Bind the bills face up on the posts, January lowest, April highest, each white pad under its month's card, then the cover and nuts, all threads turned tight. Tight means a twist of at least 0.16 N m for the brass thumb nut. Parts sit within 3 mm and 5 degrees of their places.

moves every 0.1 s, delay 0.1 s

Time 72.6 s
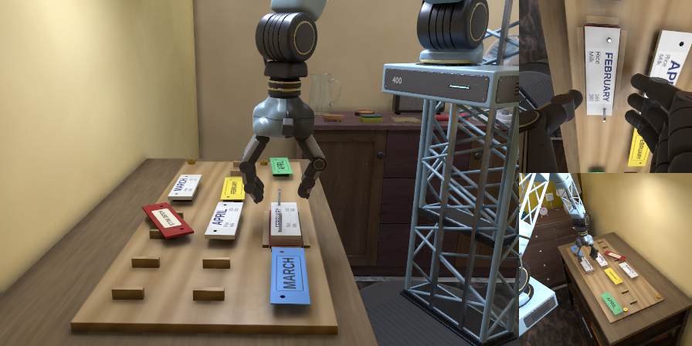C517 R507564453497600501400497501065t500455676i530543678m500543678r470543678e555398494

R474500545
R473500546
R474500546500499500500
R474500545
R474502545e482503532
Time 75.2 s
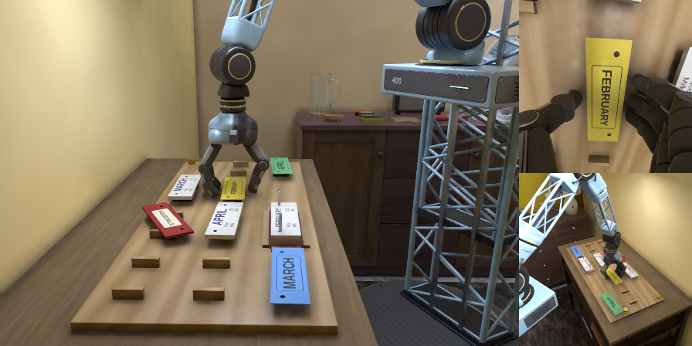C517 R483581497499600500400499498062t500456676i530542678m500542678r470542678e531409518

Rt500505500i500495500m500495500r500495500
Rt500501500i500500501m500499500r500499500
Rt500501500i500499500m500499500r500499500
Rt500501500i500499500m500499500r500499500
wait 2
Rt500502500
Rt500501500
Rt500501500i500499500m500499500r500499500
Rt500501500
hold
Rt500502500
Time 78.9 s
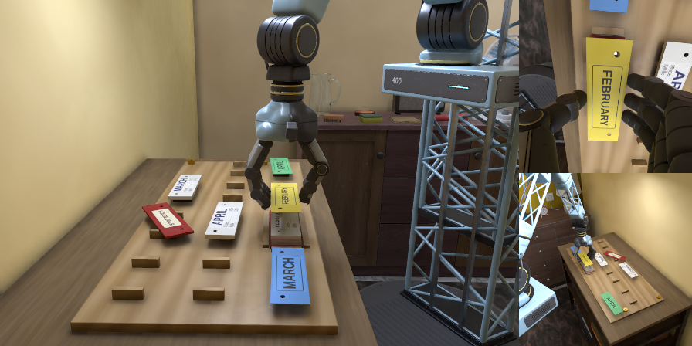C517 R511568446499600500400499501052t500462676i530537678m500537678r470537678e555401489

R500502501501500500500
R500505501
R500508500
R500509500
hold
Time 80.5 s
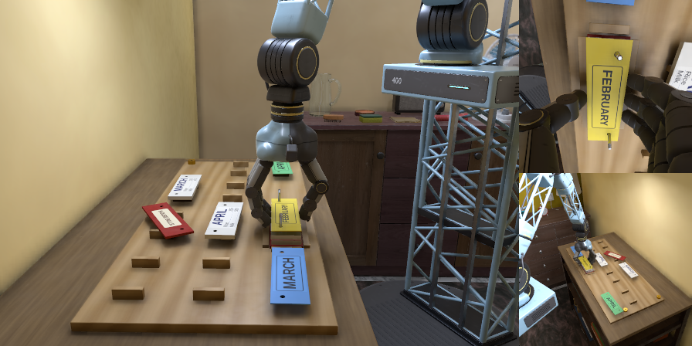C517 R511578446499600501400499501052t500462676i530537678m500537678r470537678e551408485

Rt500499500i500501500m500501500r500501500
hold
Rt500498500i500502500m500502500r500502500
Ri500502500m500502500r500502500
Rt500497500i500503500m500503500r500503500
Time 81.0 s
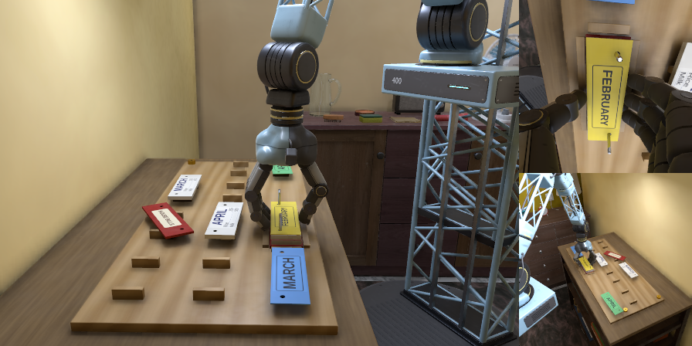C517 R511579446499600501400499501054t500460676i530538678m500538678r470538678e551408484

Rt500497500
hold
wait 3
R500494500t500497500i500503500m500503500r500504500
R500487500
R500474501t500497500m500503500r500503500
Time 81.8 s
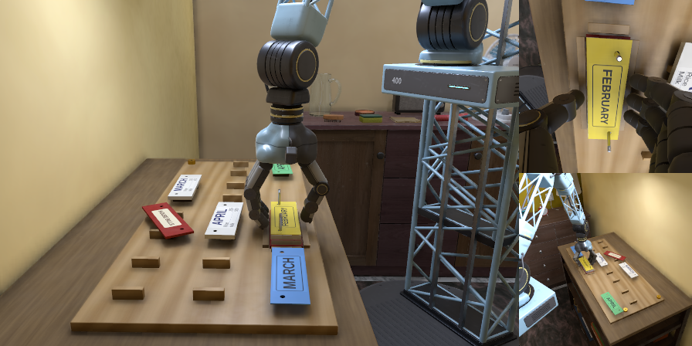C517 R511576446499600501400499501062t500456676i530542678m500542678r470543678e552406485

R496466504
R483470515
R469481526
R459492534
R458497536500499500500
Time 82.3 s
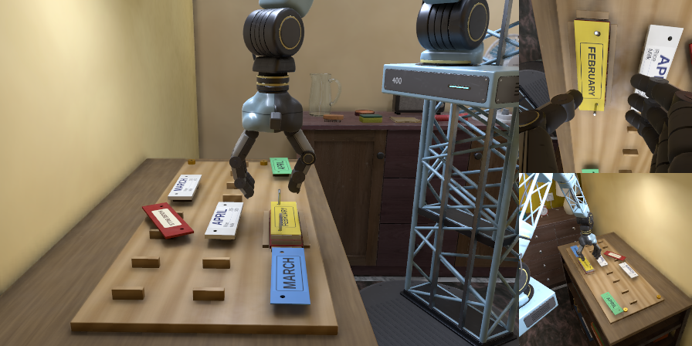C517 R500564455499600501400499501065t500455676i530543678m500543678r470543678e551400496

R458500536
R458501536
R458501536
R458500536
R458499536
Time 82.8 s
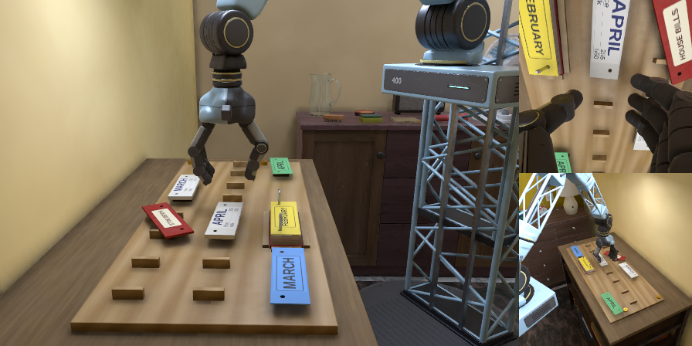C517 R478564474499600500400499500065t500455676i530543678m500543678r470543678e540404509

R458500536
R458501536
R460504535e478514526
R466512530e478518522
R473518523499499500500e480520514
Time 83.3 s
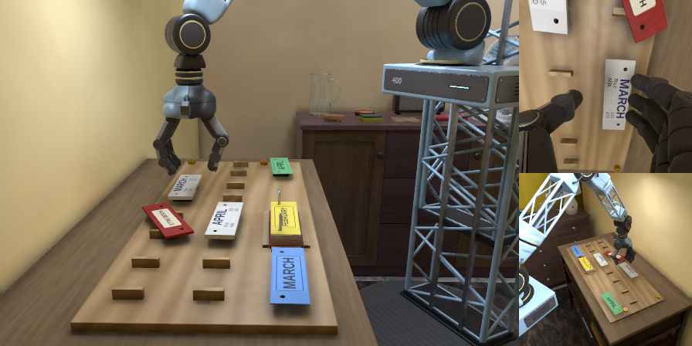C517 R457566493499600501400499500065t500455676i530543678m500543678r470544678e529411521

R485519512e486516505
R494515505500500501500e492510500
R500508501e497504498
Re500501499
hold
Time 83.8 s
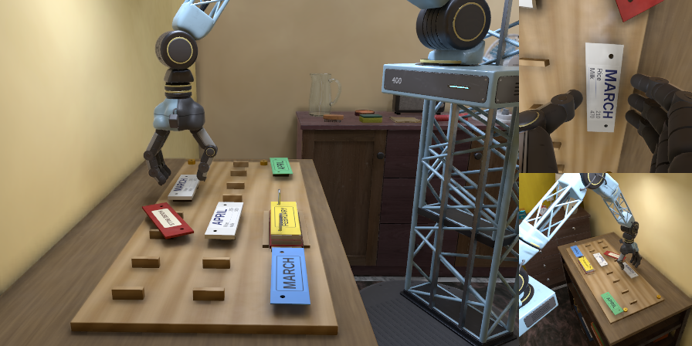C517 R453572496499600500400499500065t500455676i530543678m500543678r470544678e524416523

hold
hold
hold
R501504501
R502508503
R503513504
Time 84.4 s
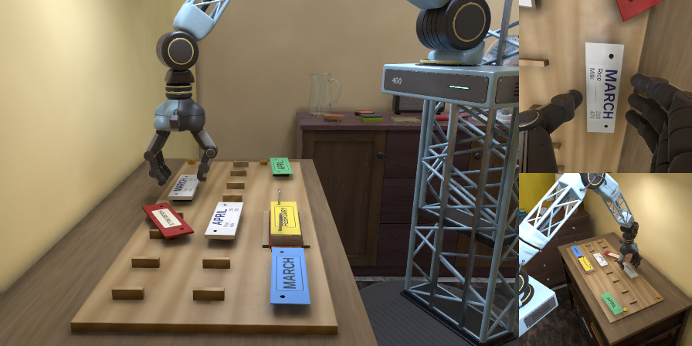C517 R453574497499600500400499500065t500455676i530543678m500543678r470544678e524417523

R503515505
R502514503
R500511501
R500506500
hold
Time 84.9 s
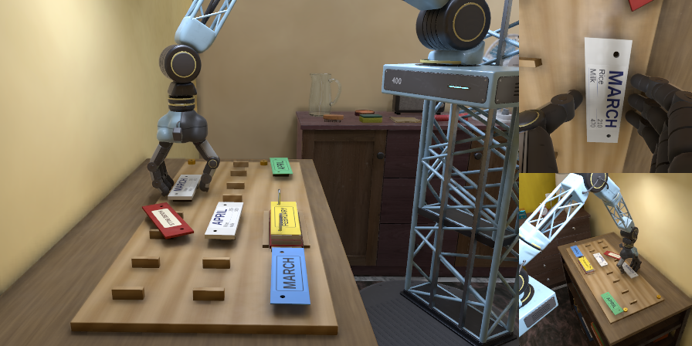C517 R454580498499600500400499500065t500455676i530543678m500543678r470544678e521420522

hold
Rt500502500i500498500m500498500r500498500
Rt500505500i500495500m500495500r500495500
hold
Rt500505500i500495500m500495500r500495500
Rt500505500i500495500m500495500r500495500
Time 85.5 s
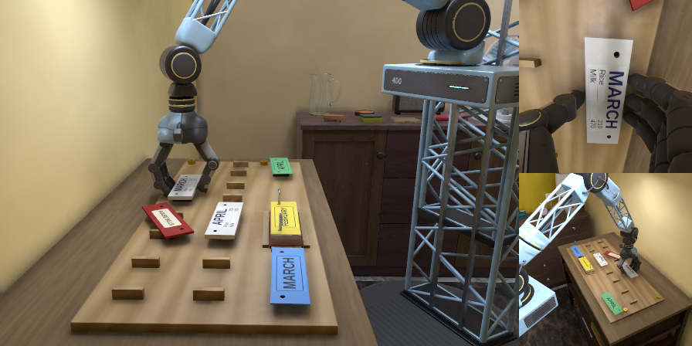C517 R454580498499600500400499500056t500459676i530538678m500539678r470539678e522420522

Rt500505500i500495500m500495500r500495500
Rt500503500i500499500m500499500r500499500
Rt500505499i500498500m500499500r500499500
Rt500508498i500497499m500497499r500497499
hold
Rt500508498i500495499m500495499r500495499
hold
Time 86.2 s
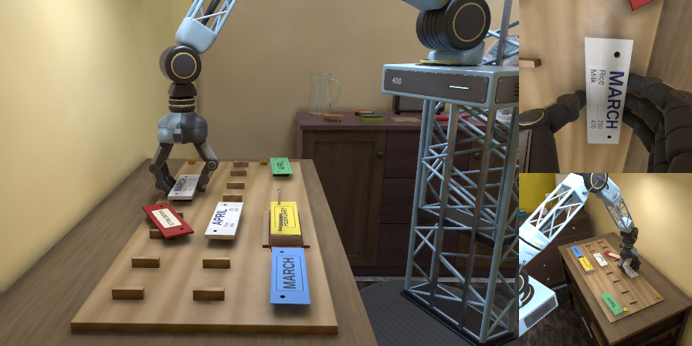C517 R454580498499600500400499500049t500463675i530535678m500536678r470536678e522420522

hold
R500494500
R500487500
R502475499
R505467496
R515466485
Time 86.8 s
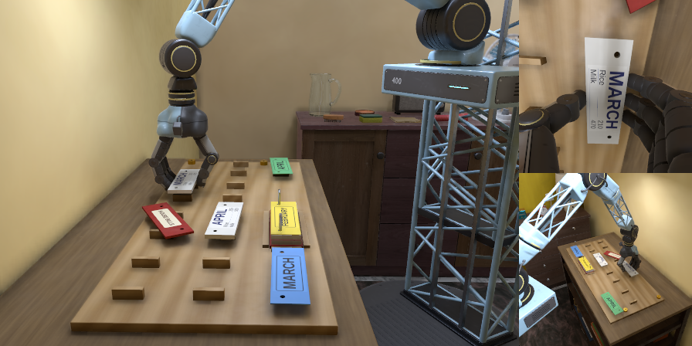C517 R455573498498600500400498500049t500463675i530535678m500535678r470535678e526414523

R528474474
R536486467
R539495465
R540499465500501500500
R540500464
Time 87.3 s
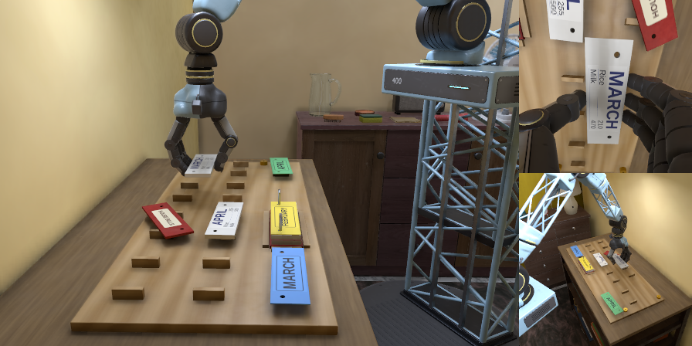C517 R471564483498600500400498500049t500463675i530535678m500535678r470535678e537404513

R541499464
R540500464
R540499464
R540500464500501500500
R540500464
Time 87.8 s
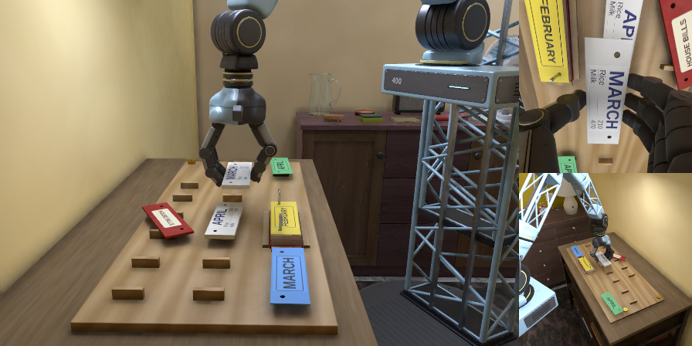C517 R492564464498600500400498501049t500463675i530535678m500535678r470535678e549400500

R539500465e519496478
R535502468e516498481
R530505474e513501482
R519508483e507504486
R510509491e501505491
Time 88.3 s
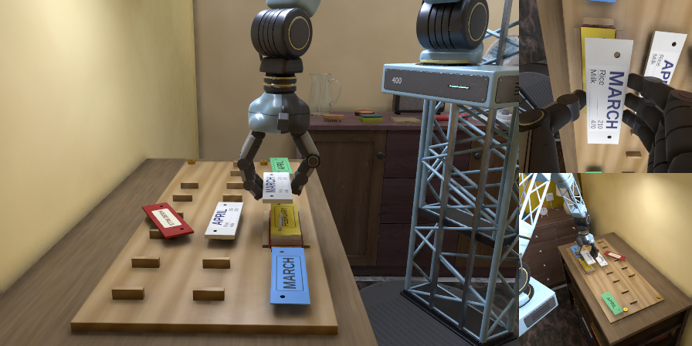C517 R510566447498600500400498502049t500463675i530535678m500535678r470535678e557400490

Re498504496
hold
hold
hold
R500503500500501500500
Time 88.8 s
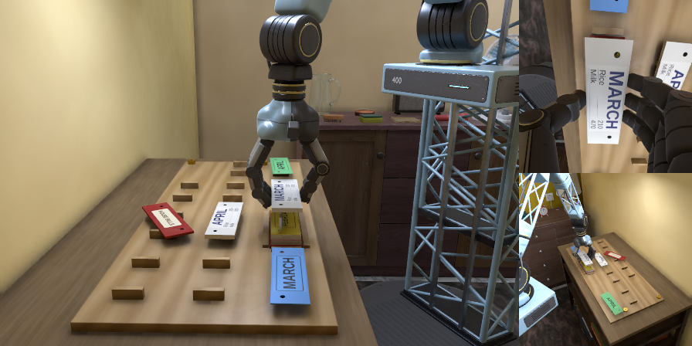C517 R511568446498600500400498502049t500463675i530535678m500535678r470535678e557401489

R500506500
R500508500
R499508500
R500505500
hold
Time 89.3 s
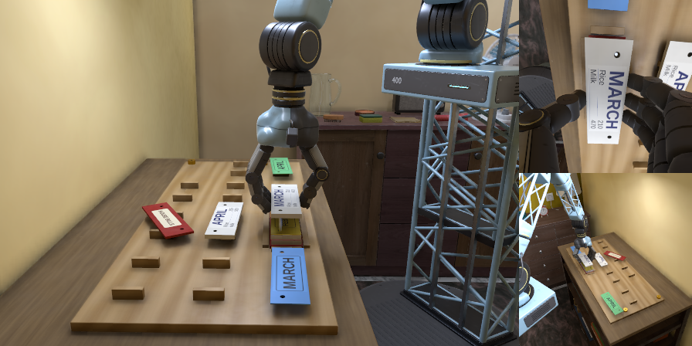C517 R511571446498600500400498502049t500463675i530535678m500535678r470535678e555403487

hold
hold
R500503500
R500506500
R500511500
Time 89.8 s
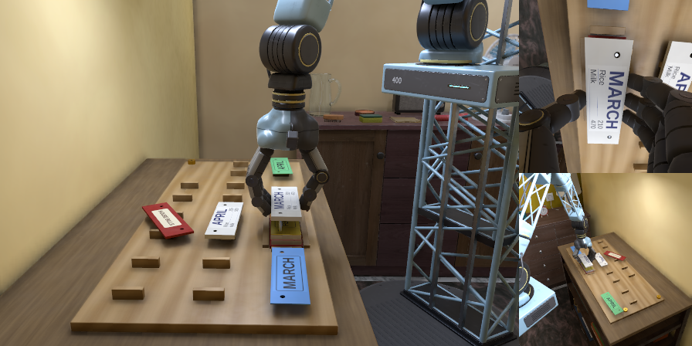C517 R511572446498600500400498502049t500463675i530535678m500535678r470535678e555404486

R500514500
R500513500
R500509501t500505499i500496499m500497499r500497499
R500504501t500502500i500499500m500499500r500499500
Rt500499500i500501500m500501500r500501500
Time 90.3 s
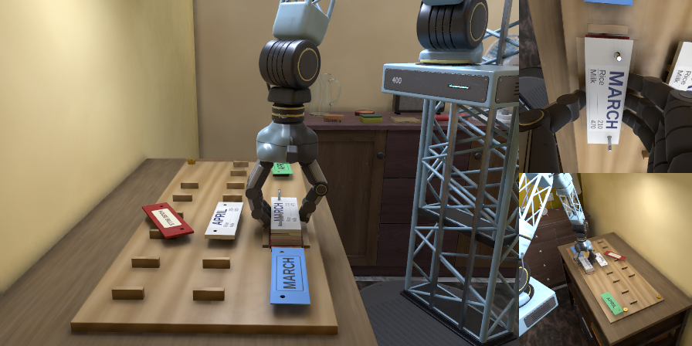C517 R511578446498600500400498502050t500462676i530535678m500535678r470535678e552407484

hold
Rt500499500i500501500m500501500r500501500
Rt500499500i500501500m500501500r500501500
Rt500497500i500503500m500503500r500503500
Rt500496500i500503500m500503500r500503500
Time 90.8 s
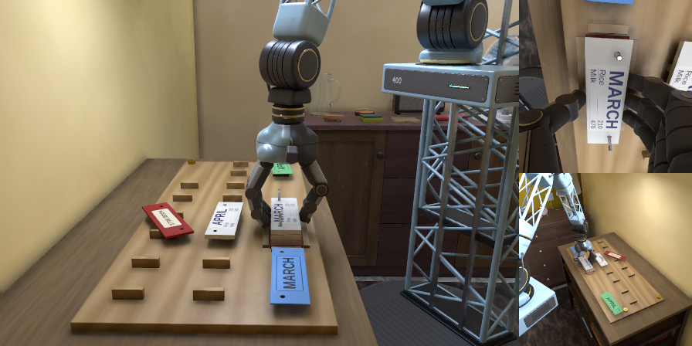C517 R511578446498600500400498502054t500460676i530537678m500537678r470537678e552407484

Rt500497500i500503500
Rm500502500r500502500
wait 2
R500494500t500498500i500502500m500502500r500502500
R500487500t500497500i500504500m500503500r500503500
R500475499t500497500
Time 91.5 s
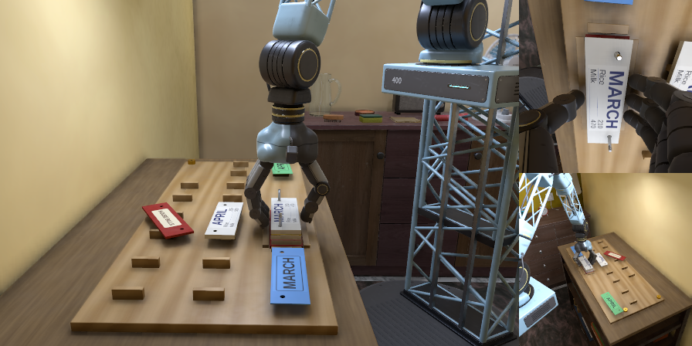C517 R511576446498600500400498502060t500457676i530541678m500541678r470541678e553406485

R500468494
R499471477
R499483459
R499494448
R499499445501501500500e503518475
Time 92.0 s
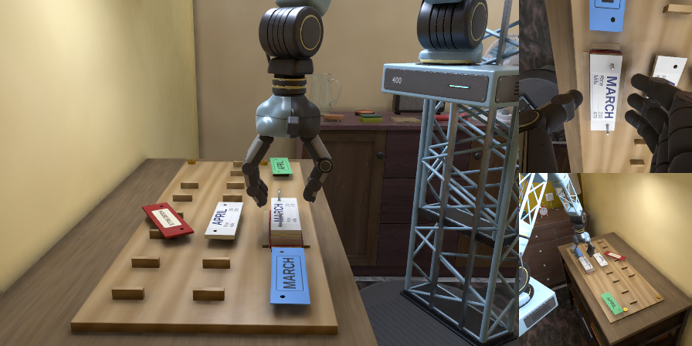C517 R511564434498600500400498503064t500455676i530544678m500543678r470543678e559403482

R499499446500501500500e502520475
R499501446e502521475
R499503446
R499505448
R499513456499501500500
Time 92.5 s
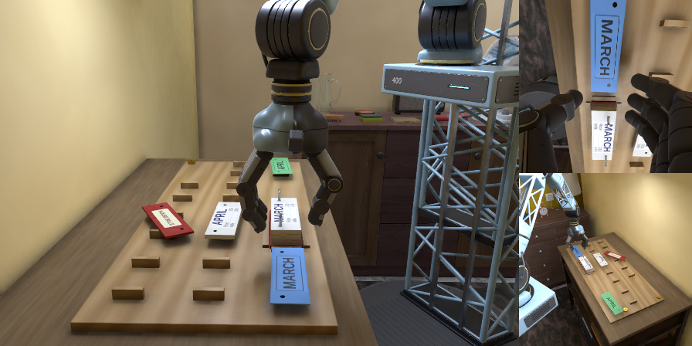C517 R510565406499600501400499503064t500455676i530544678m500543678r470543678e560415468

R499520468
R499520483
R499515494
R500507500
hold
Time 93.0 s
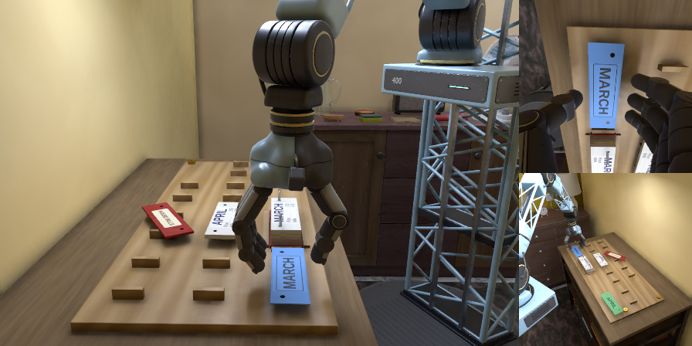C517 R510573394499600500400499504064t500455676i530544678m500543678r470543678e559424462

hold
hold
R500500500
R500502501
R501505502
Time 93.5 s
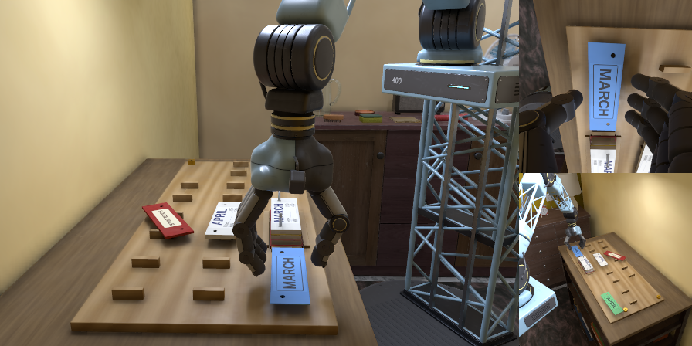C517 R510573394499600500400499504064t500455676i530544678m500543678r470543678e559424462

R501510504500499500500
R500514504
R500515503
R500513502
R500508501
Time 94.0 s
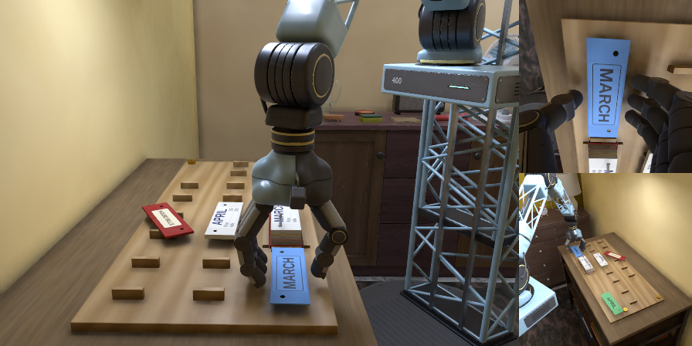C517 R510580396499600500400499503064t500455676i530544678m500543678r470543678e558427461

hold
R500500500
Rt500502500i500498500m500499500r500499500
Rt500505500i500495500m500495500r500495500
hold
Rt500505500i500495500m500495500r500495500
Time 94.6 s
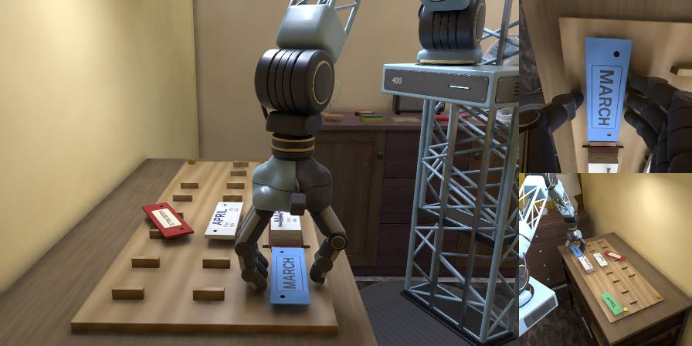C517 R510581396499600500400499503058t500458676i530540678m500539678r470539678e557428460

Rt500501500i500500501m500500501r500500501
Rt500501500i500499500m500499500r500499500
Rt500501500i500499500m500499500r500499500
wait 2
Rt500501500i500499500
Rt500500501
Rt500501500m500499500r500499500
Ri500499500
hold
Rt500502500
hold
Ri500499500
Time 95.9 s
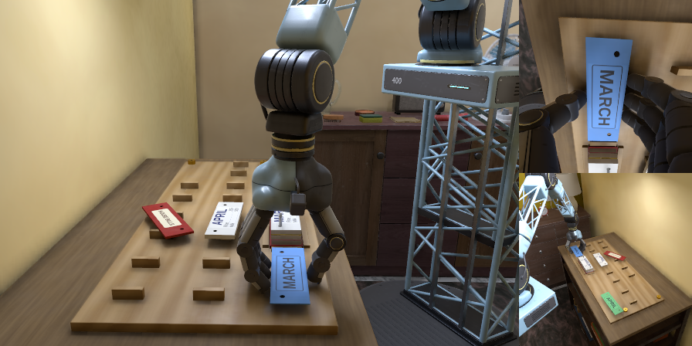C517 R510581396499600500400499503052t500461676i530537678m500537678r470537678e557428460

Rm500499500r500499500
R500495500
R500488500
R500477501
R500468505
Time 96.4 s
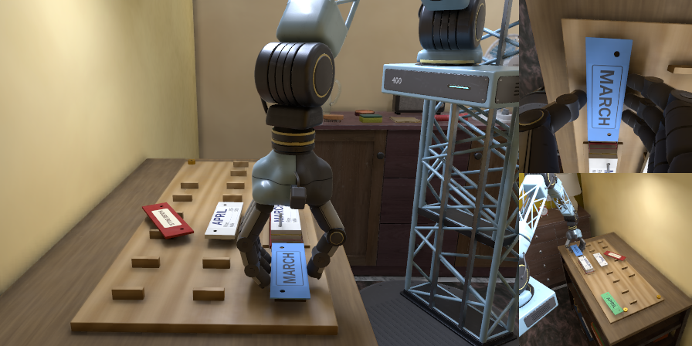C517 R510576396499600500400499503052t500461676i530537678m500537678r470537678e559425462

R500466519
R500470533
R500482545
R501493550501499500500
R501499552
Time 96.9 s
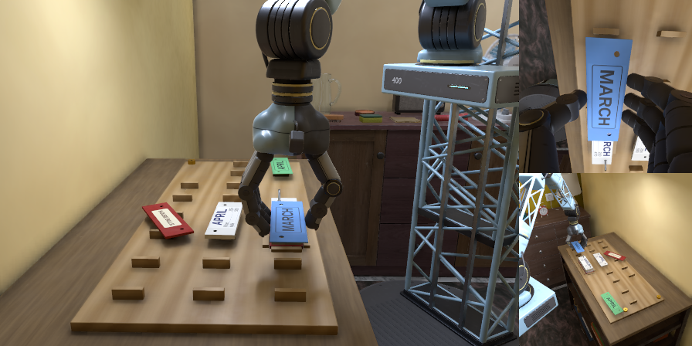C517 R511564413498600500400498503052t500461676i530537678m500537678r470537678e561410474

R501499552
R501499553
R501501551500499500500
R501504545
R501507538
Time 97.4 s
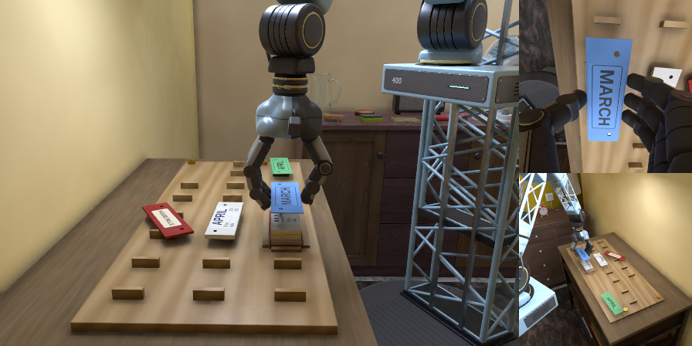C517 R511564439497600499400497502052t500461676i530537678m500537678r470537678e559400486

R501509524
R500509511
R500506503
hold
hold
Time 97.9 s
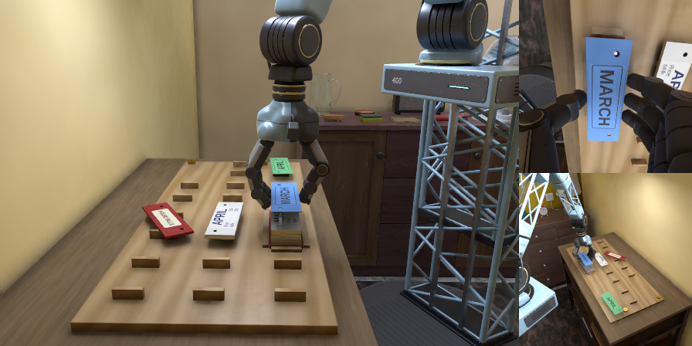C517 R511568446498600500400498502052t500461676i530537678m500537678r470537678e557401488

hold
R500503500
R500506500
R500508500500500499500
R500508500
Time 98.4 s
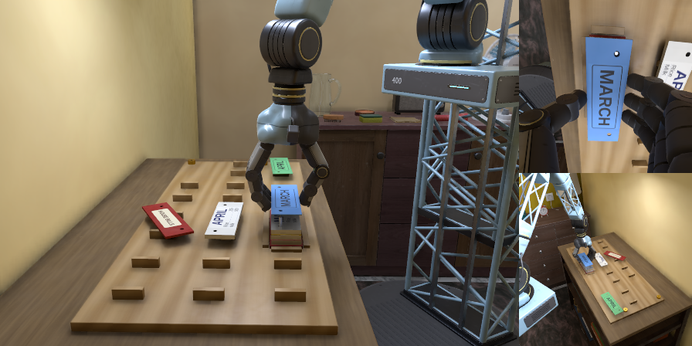C517 R511570446498600500400498502052t500461676i530537678m500537678r470537678e556402487

R500505500500500500500
R500502500
hold
hold
R500504500
R500508500
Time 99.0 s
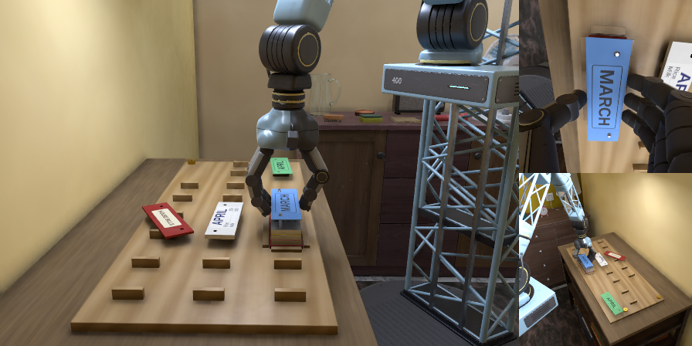C517 R511572446498600500400498502052t500461676i530537678m500537678r470537678e555404486

R500511500
R500510500
R500506500t500501500
Rt500499500i500501500m500501500r500501500
hold
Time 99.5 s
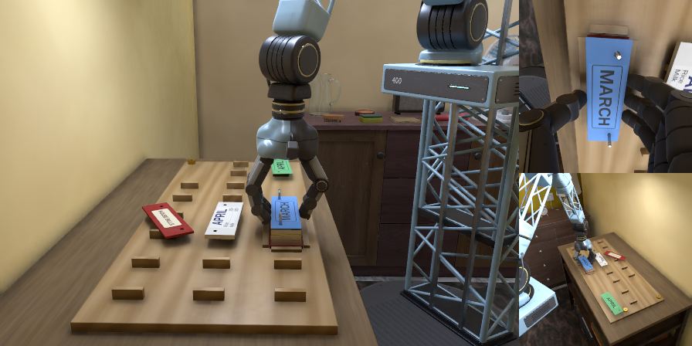C517 R511576446498600500400498502052t500461676i530537678m500537678r470537678e553406485

Rt500498500i500502500m500502500r500502500
Ri500502500m500502500r500502500
Rt500496500i500503500m500503500r500503500
Rt500497500
hold
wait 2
